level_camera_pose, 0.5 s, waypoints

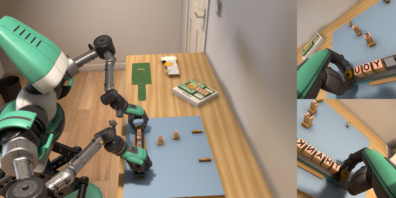R -63 841 744, 4 100 1, 100 -4 4, 20, tips 14 29 124, 24 64 125, 6 64 125, -10 40 59, -21 40 54. L -73 840 994, 5 100 2, -95 6 -29, 20, tips 15 -29 124, 24 -65 125, 6 -65 125, -10 -40 60, -21 -40 54. Base. Camera 899, -2 56 83, 100 3 0
R484710436504600501600496504020t500500500i500500500m500500500r500500500l500500500 L482710499505600502405506471020t500500500i500500500m500500500r500500500l500500500 B500500500

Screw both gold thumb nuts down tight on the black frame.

R484710436503600498573496432005t502511497i499493498m500493498r500501497l500501498 L482710499506600498412506547005t500487497i499506498m500506498r500498496l500499498
